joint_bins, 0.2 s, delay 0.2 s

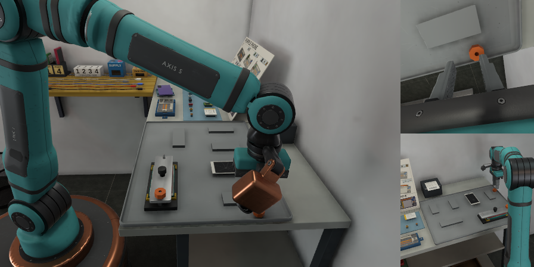R joints 28 8 103 0 70 75, 642 -307 62, -1 0 -100, 97 -23 -1, 37. Camera 404 -705 473, 22 85 -49, 97 -23 3

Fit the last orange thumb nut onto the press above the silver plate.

128 128 128 128 128 128 85
